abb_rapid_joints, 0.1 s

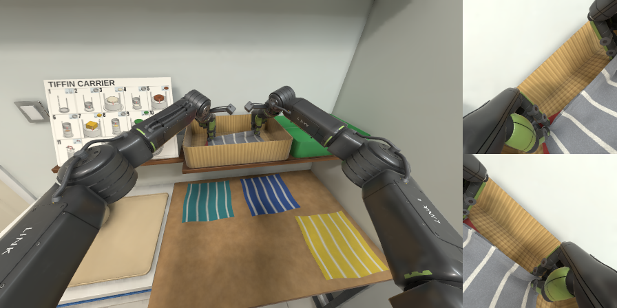R joints 92 30 -72 59 -115 62 -158, 721 -215 1147, 18 2 -98, 98 13 18, 0, tips 16 38 125, 25 49 125, 3 46 125, -10 43 56, -22 42 51. L joints 96 -2 -80 39 60 -61 35, 723 -20 1142, 17 -3 -99, -97 16 -17, 0, tips 17 -34 124, 24 -46 124, 4 -42 123, -10 -43 56, -22 -41 51. Torso joints 470. Base. Head -9 34. Camera 114 -15 1457, 81 -12 -57, -15 -99 0
T_ROB_R: MoveAbsJ [91.7,30.0,-72.3,59.0,-115.5,62.2,-157.9], vmax, fine, tool0;
T_ROB_R: g_MoveTo 0.0;
T_ROB_R: Set_thumb [15.6,38.4,124.5];
T_ROB_R: Set_index [24.9,49.0,125.3];
T_ROB_R: Set_middle [2.6,45.7,124.6];
T_ROB_R: Set_ring [-10.4,43.2,55.6];
T_ROB_R: Set_little [-21.9,41.7,50.9];
T_ROB_L: MoveAbsJ [96.0,-1.6,-80.0,38.8,60.4,-60.9,35.4], vmax, fine, tool0;
T_ROB_L: g_MoveTo 0.0;
T_ROB_L: Set_thumb [16.5,-34.1,123.6];
T_ROB_L: Set_index [24.1,-46.4,124.4];
T_ROB_L: Set_middle [3.6,-42.5,123.3];
T_ROB_L: Set_ring [-9.7,-42.6,55.7];
T_ROB_L: Set_little [-21.7,-41.5,51.0];
Set_torso [470.3];
Set_base [0.0,0.0,0.0];
Set_head [-8.6,34.5];

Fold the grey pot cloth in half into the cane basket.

T_ROB_R: MoveAbsJ [91.7,29.9,-72.3,58.8,-115.6,62.0,-158.0], vmax, fine, tool0;
T_ROB_R: Set_thumb [17.0,58.0,116.9];
T_ROB_R: Set_index [20.8,39.4,121.2];
T_ROB_R: Set_middle [4.7,38.5,120.4];
T_ROB_R: Set_ring [-10.6,43.6,55.3];
T_ROB_R: Set_little [-21.1,40.8,51.9];
T_ROB_L: MoveAbsJ [96.0,-2.0,-79.9,37.7,60.6,-60.7,34.7], vmax, fine, tool0;
T_ROB_L: Set_thumb [16.9,-49.5,118.2];
T_ROB_L: Set_index [20.6,-38.0,121.2];
T_ROB_L: Set_middle [5.3,-37.6,120.2];
T_ROB_L: Set_ring [-9.8,-42.8,55.4];
T_ROB_L: Set_little [-21.1,-40.6,51.7];
